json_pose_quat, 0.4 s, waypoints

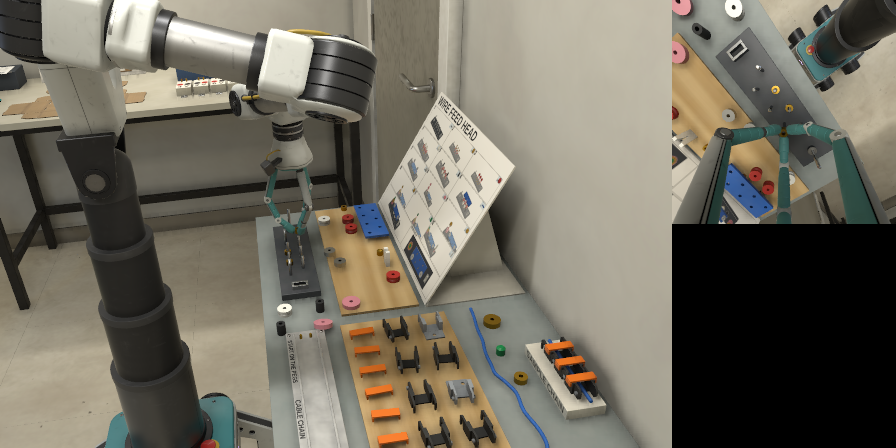R 341 67 65, 0 0 -100, -40 92 0, 8, tips 0 -11 199, 9 6 199, -9 5 199. Camera 279 -1098 715, 11 87 -49, 99 -15 -5
{"arm": {"position": [0.341, 0.067, 0.065], "rotation": [0.001, -0.206, 0.979, -0.001], "gripper": 0.008, "thumb": [0.000, -0.011, 0.199], "index": [0.009, 0.006, 0.199], "middle": [-0.009, 0.005, 0.199]}}

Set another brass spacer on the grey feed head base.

{"arm": {"position": [0.340, 0.068, 0.059], "rotation": [0.001, -0.207, 0.978, 0.000], "gripper": 0.000, "thumb": [0.000, -0.002, 0.195], "index": [-0.003, -0.002, 0.194], "middle": [0.003, -0.003, 0.194]}}
